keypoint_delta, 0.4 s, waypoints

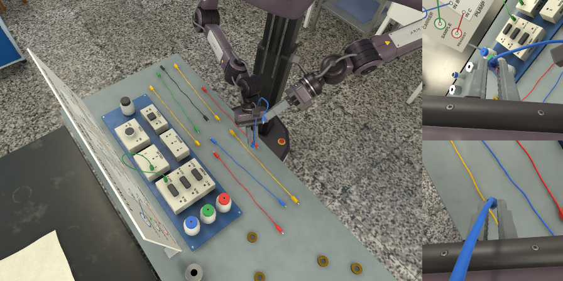R 160 950 585, 11 84 -53, -98 0 -21, 11. L 173 705 523, -78 52 -35, 14 69 71, 12. Base. Camera 1046, 1 85 52, 100 -1 0

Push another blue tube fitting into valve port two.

R384433492474499492495499501 L400535478517509481531535491 B500500500
